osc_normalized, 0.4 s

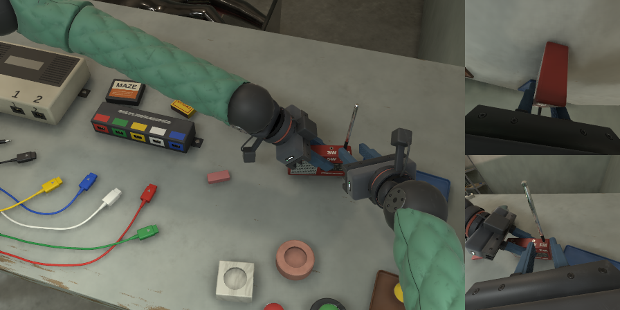R 937 62 100, 29 83 -47, 94 -33 0, 30. L 918 109 46, 60 -42 -68, 58 81 0, 28. Camera 478 -260 803, 31 51 -80, 84 -55 -2

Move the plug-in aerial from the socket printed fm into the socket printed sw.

[0.044, 0.099, -0.053, 0.003, -0.010, 0.004, 0.60, 0.002, 0.000, -0.003, 0.000, 0.000, 0.000, 0.99]
